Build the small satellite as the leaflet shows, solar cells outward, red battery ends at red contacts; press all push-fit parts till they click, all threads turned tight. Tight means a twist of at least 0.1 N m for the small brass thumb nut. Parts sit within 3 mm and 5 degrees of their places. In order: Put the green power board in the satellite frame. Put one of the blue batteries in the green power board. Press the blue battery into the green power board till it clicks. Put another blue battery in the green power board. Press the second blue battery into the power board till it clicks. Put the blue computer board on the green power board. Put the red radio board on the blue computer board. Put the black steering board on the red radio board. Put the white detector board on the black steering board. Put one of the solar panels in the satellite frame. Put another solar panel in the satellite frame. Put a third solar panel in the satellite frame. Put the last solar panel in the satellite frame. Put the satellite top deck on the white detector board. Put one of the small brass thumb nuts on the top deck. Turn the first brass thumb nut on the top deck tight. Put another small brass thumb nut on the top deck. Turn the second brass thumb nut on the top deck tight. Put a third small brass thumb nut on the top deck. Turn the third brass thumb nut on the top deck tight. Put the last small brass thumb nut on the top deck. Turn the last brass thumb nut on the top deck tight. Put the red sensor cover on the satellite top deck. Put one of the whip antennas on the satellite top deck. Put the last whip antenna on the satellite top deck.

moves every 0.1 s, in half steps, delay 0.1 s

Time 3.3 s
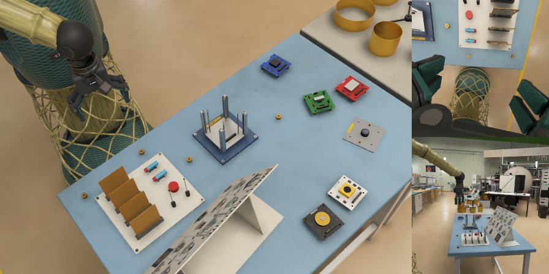C555 R416713424500600500411500455112e309608453

hold
B500500502
B500500507
B500500515
R502500501 B500500523
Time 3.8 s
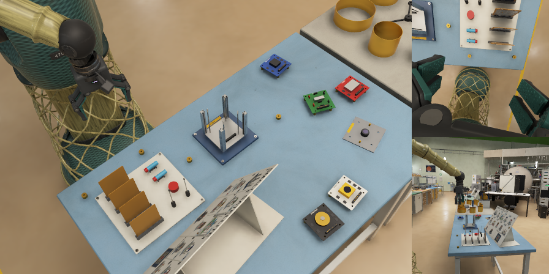C555 R417713426500600500411500454112e310608453

R503500502 B500500530
B500500537
B500500544
R502500501 B500500551
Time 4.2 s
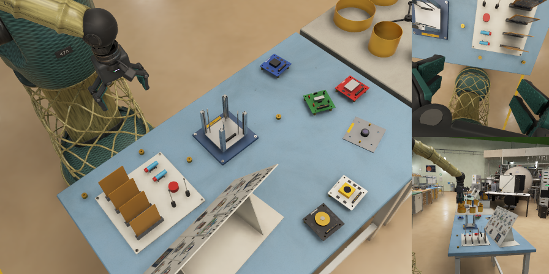C555 R430713435500600500416500445112e319608451

B500500557
B500500562
B500500567
R501500503 B500500571
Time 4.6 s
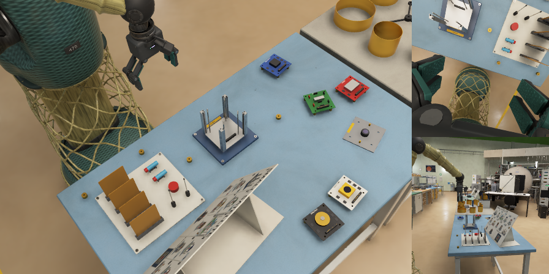C555 R451713454500600500427500432112e337608451

B500500575
B500500578
B500500581
B500500583
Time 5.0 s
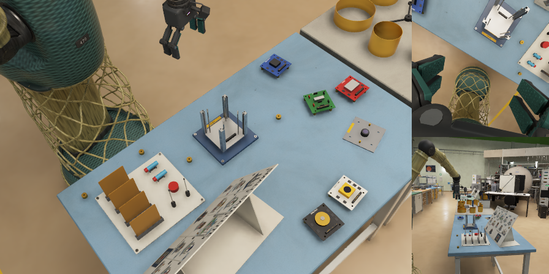C555 R471713484500600500445500417112e361608455

B500500584
B500500584
B500500584
B500500583
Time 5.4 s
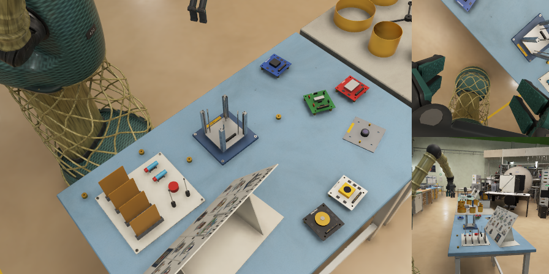C555 R486713522499600500467500406112e386608466

B500500581
B500500579
B500500576
B500500573
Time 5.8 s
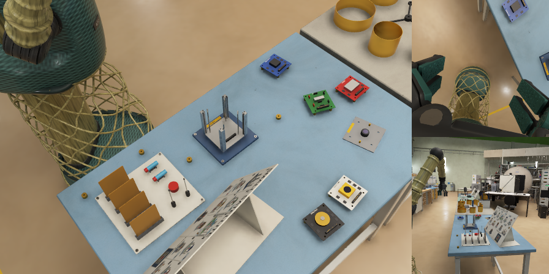C555 R490713565500600500494500400112e411608487

B500500568
B500500563
B500500558
B500500552
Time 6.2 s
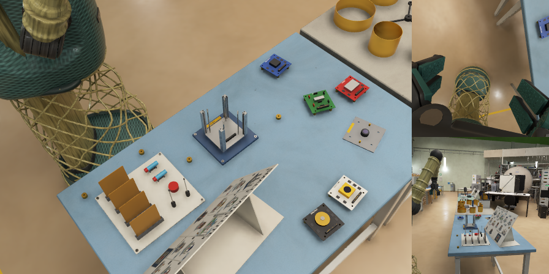C555 R486713595500600500513500401112e424608503

B500500545
R501498498 B500500539
B500500532
B500500525
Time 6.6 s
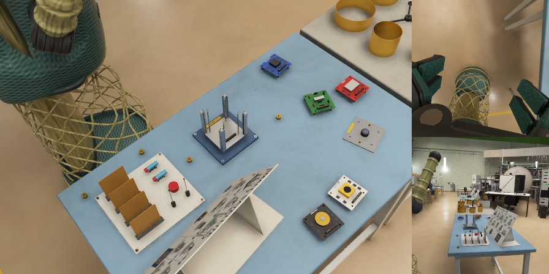C555 R481713612500600500524500403112e429608513

B500500517
R499500497 B500500509
B501500503
B506500500
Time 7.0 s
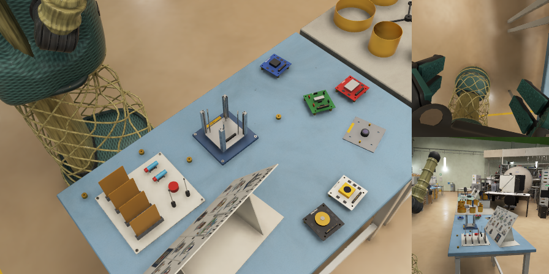C555 R479713618500600500528500404112e431608518

B513500499
B521500499
B528500500
B534500500
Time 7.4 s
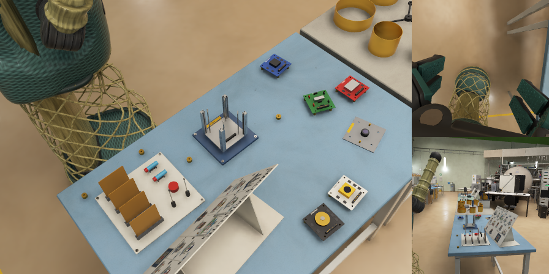C555 R487713620500600500528500404112e439608520

B541500500
B547500500
B552500500
B557500500
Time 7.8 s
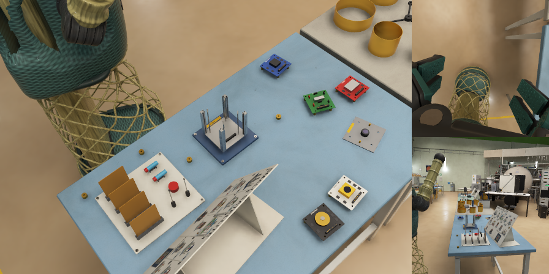C555 R506713626500600500528500404112e458608526

B562500500
B565500500
B567500500
B569500500
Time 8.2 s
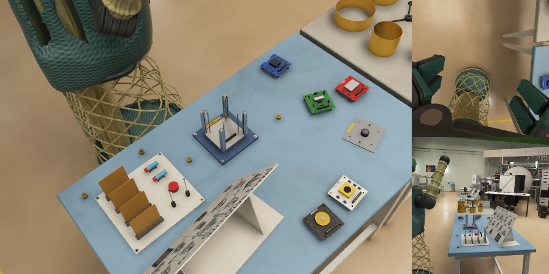C555 R529713633500600500528500404112e478608531

B571500500
B571500500
B570500500
B568500500
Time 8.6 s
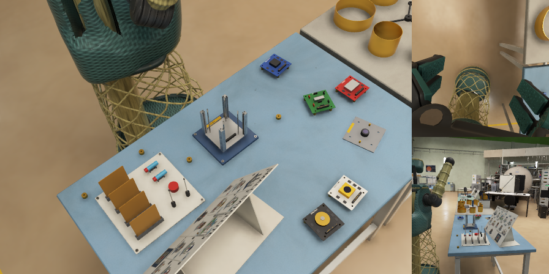C555 R562713642500600500528500404112e514608542

B566500500
B563500500
B560500500
B555500500
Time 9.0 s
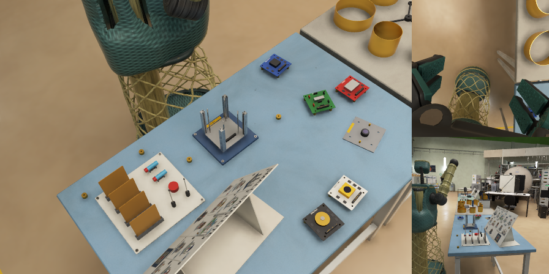C555 R585713649500600500528500404112e534608548

B550500500
B544500500
B538500500
B531500500
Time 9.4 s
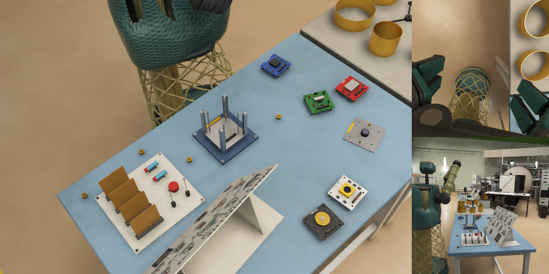C555 R607713655499600500528500404112e559608555

B524500500
B517500500
B509500500
B503500499
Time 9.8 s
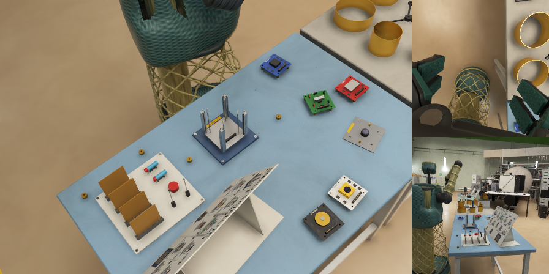C555 R614713657499600500528500404112e566608557

B500500494
B499500487
B500500478
R502500497 B500500470
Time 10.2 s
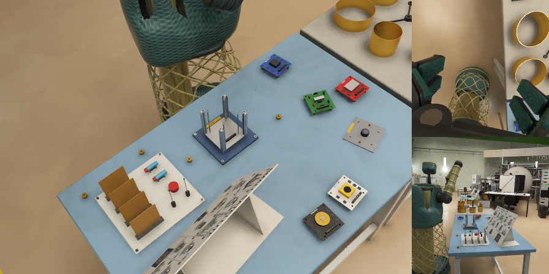C555 R615713654500600500526500403112e566608555

B499500463
B499500457
B500500450
R500500500 B500500443
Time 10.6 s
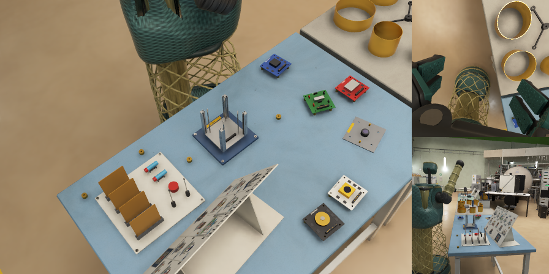C555 R622713632500600500512500401112e558608541

B500500438
B500500433
R498498499 B500500428
R498500499 B500500424
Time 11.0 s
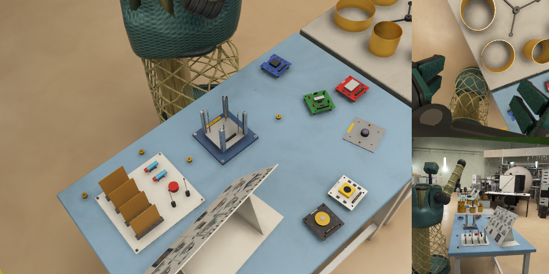C555 R626713600500600500492500400112e545608524

B500500421
B500500419
B500500417
B500500416
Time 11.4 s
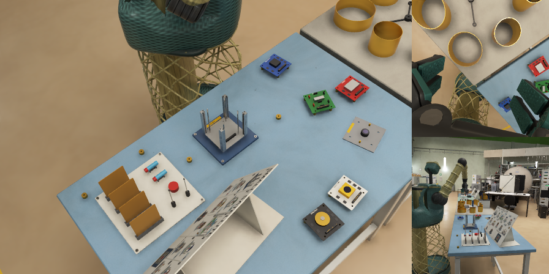C555 R622713567500600500471500404112e531608511

B500500416
B500500416
B500500418
B500500420
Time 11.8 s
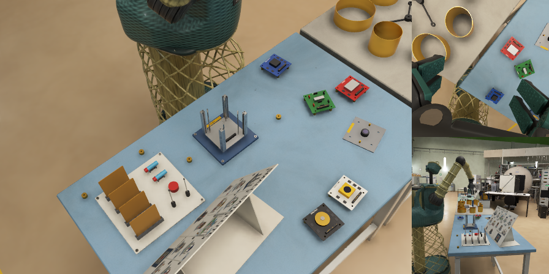C555 R607713524500600500446500416112e500608495

B500500422
B500500426
B500500430
B500500434
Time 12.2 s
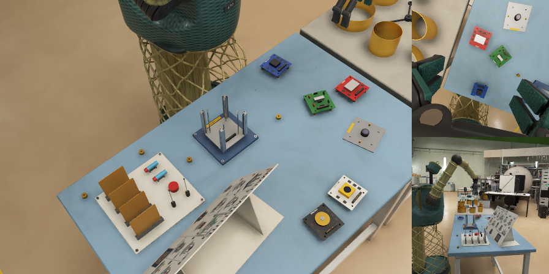C555 R587713495500600500428500430112e476608490

B500500440
B500500446
B500500452
B500500459
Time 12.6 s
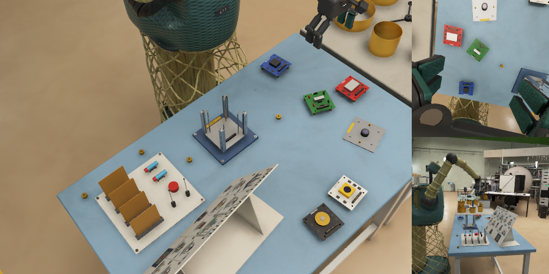C555 R570713478500600500419500442112e462608490

R502500501 B500500466
R503500502 B500500473
B500500481
B500500489
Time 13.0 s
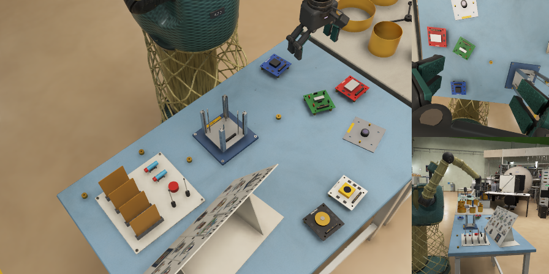C555 R558713468500600500413500450112e450608491

R503500502
hold
hold
hold
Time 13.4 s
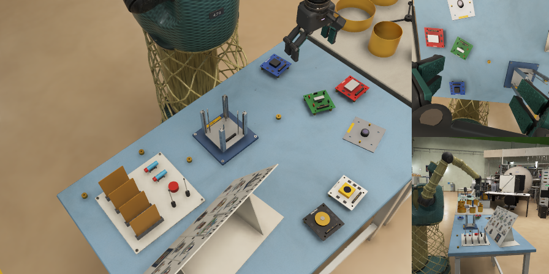C555 R557713468500600500413500451112e449608492

hold
R507518505500502500490
R512538511500506500500
R522564517500508500500
R529582522500512500500e556514499
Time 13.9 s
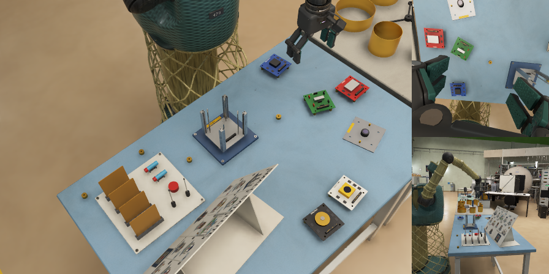C555 R559718469500600500411500454102e455609492

R532596524500514500500e569520499
R534604528500514500500e577524501
R536610529498516499500e581530505
R534610528498516499500
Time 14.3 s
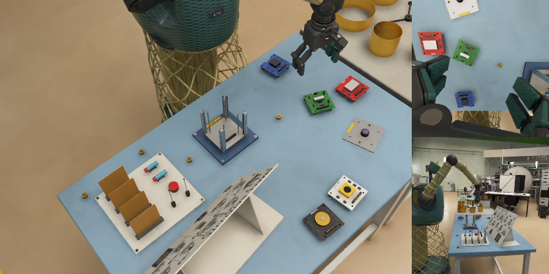C555 R565737474499600501408499461102e467613492

R532610527499514497500
R529610525499512497500
R520602516500508500500e572542498
R512588511500506500500e556540492
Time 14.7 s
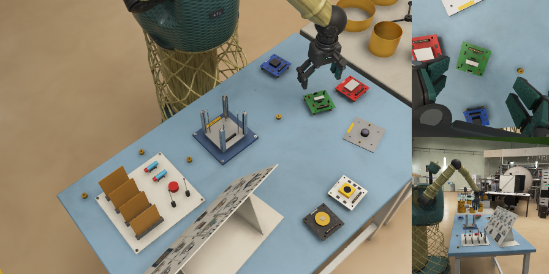C555 R572761479500600500404500472102e485621493

R505566503
R501544503
R501518503
hold
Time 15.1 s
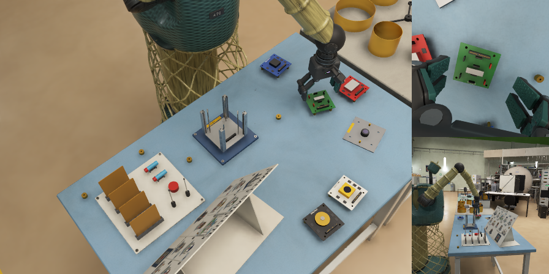C555 R573777481499600500403499474102e495628492

R500500500
hold
hold
R498494511
R496492519
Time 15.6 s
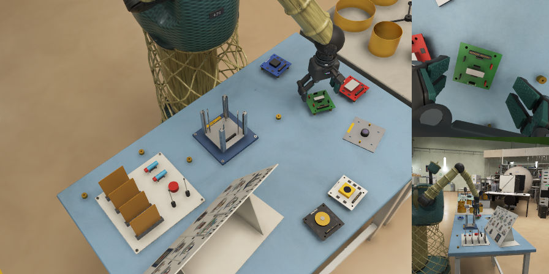C555 R574777481500600500403500474102e495628492

R497494515
hold
hold
hold
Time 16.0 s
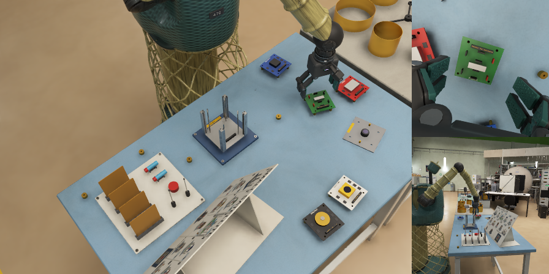C555 R573776484500600500403500474102e495627494

R501498503
R502496504498500499500
hold
hold
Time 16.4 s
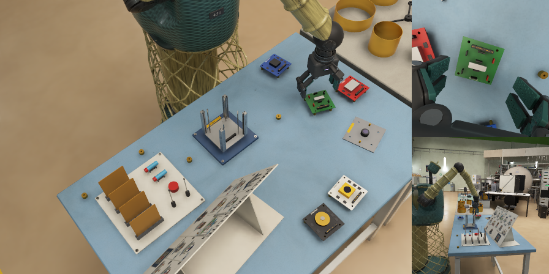C555 R573775484500600500403500474102e495627495

hold
hold
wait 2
R508506491503500499500
R516512484
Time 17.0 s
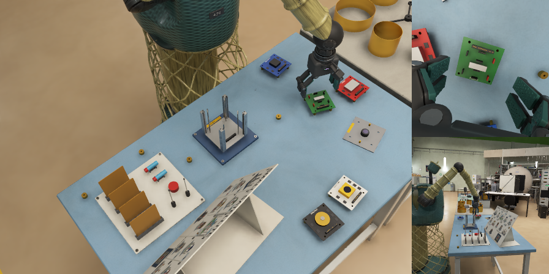C555 R574776483500600500403500474102e495627494

R513518485500498500500
R508520491
R504514498
hold
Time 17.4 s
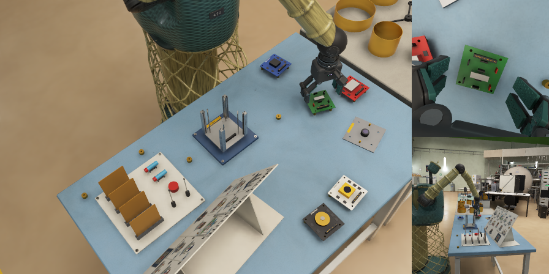C555 R576779481500600500404500473102e498630492

hold
hold
hold
hold
R500512500
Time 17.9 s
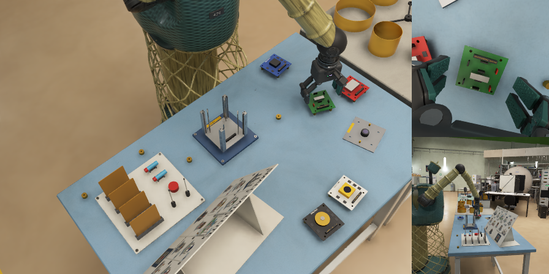C555 R576780481500600500404500473102e498631492

R499526502
R501536503e515522489
R502538501e518524488
R500534500
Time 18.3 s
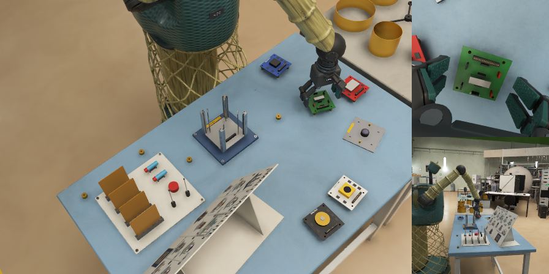C555 R576786481500600500404500474102e501635490

R499526502500500500500
R499514502
hold
hold
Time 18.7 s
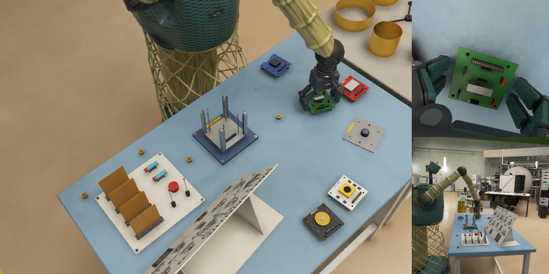C555 R576790481500600500404500474102e503637490

R500500500500500500460
R500500500500500500460
R500500500500500500460
R500500500500500500460
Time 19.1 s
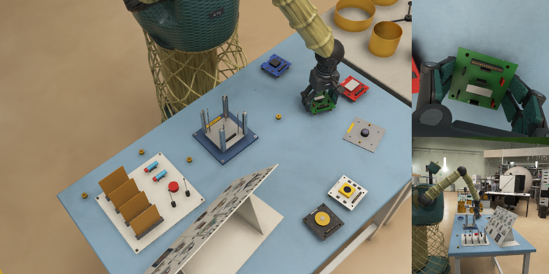C555 R576790481500600500404500474083e503637490

R500500500500500500490
R500500500500500500490
R500500500500500500490
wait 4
R499478502
R496452499
R483422493500498500500
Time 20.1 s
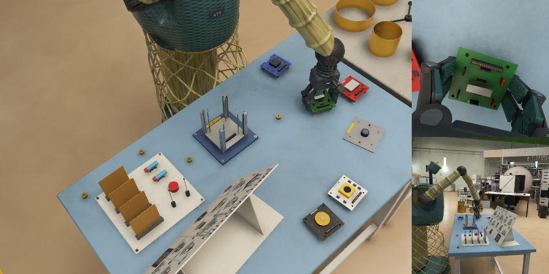C555 R576785481500600500404500474083e501634491

R466406489500494500500
R441404479500492500500e404442488
R417416470502488501500
R398432462502486501500
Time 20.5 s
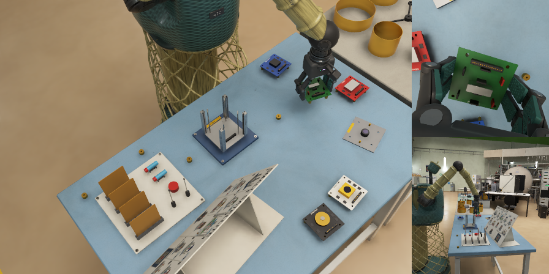C555 R566768478501600500405501469083e488624491

R387444459502484501500
R386450458501482503500e377468479
R386452458501484503500e374474479
R386454458499484502500e372478485
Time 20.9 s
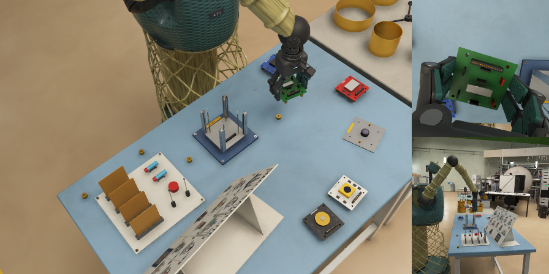C555 R543756469501600501410501457083e461615486

R386454458499484502500e367482489
R383452459501484503500
R383452459501484503500
R389456461499484502500
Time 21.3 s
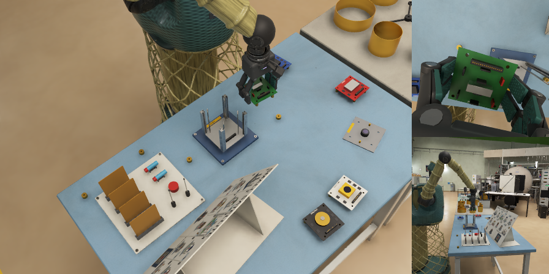C555 R515744459501600501416501446083e424611483

R398464465499484502500e378510504
R413492467501486503500
R429524473501490503500
R458542483
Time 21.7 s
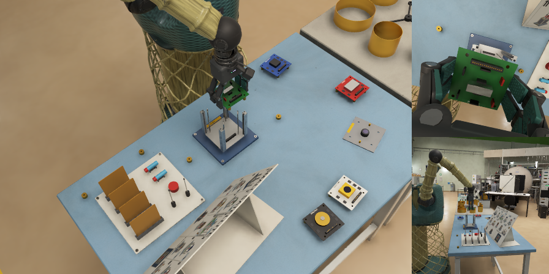C555 R497741453501600501422501438083e406613483

R485540494499498502500
R496526499
hold
R500500500
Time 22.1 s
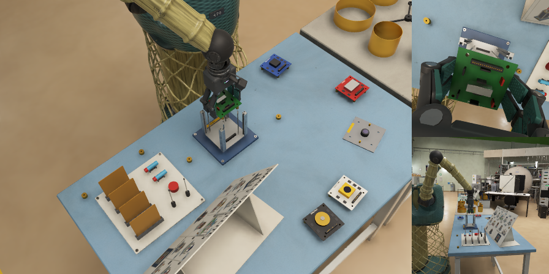C555 R493748451500600501423500437083e405615481

hold
hold
R502502501500498500500
R502504501502498501500
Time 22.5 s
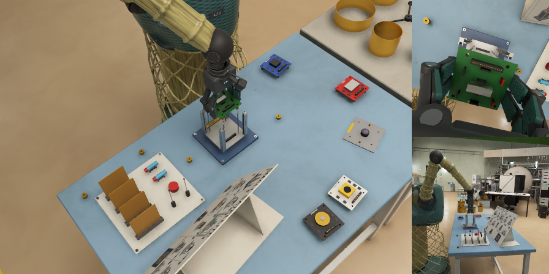C555 R494748451500600500423500437083e405615481

R502506501e498508489
R502508501e498506492
R499510502
R499510502
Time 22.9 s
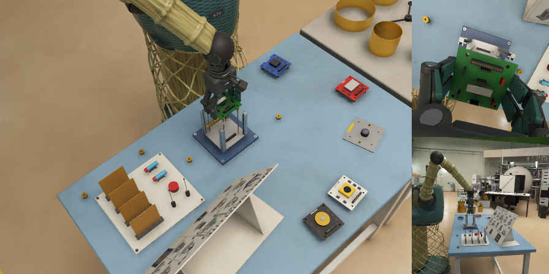C555 R493750451500600501423501436083e405616479

R502510501
R502512501
R500512500
R500510500
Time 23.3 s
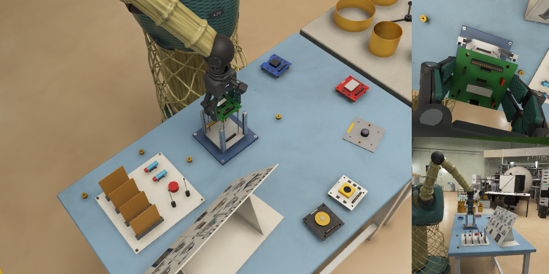C555 R494753451500600501423501436083e407616478

R500508500
hold
hold
hold
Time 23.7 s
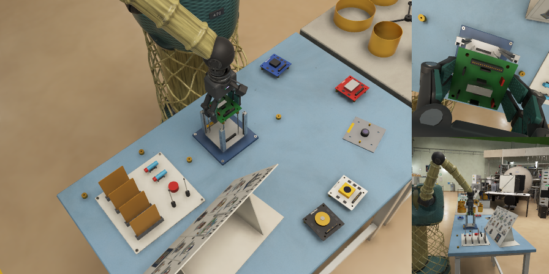C555 R494754451500600501423501436083e408617478

R501500503
hold
R500516500
R500536500
R500556500e531516473
R502566501500500500500
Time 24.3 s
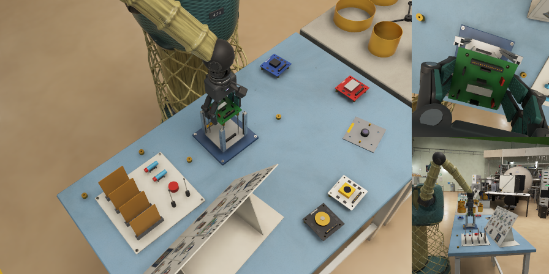C555 R494758451500600501423501436083e410617476

R500568500
R499568502
R499566502e548520472
R502562501e547522474
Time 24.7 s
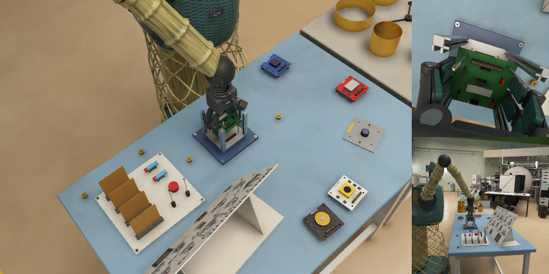C555 R493773451500600502423501436083e420621470

R500550500
R500532500
R501520503
R499520502
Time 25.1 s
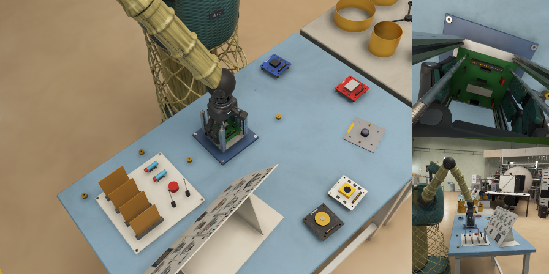C555 R494783451500600501423501436083e428625465

R499522502
hold
R499512502
R500500500
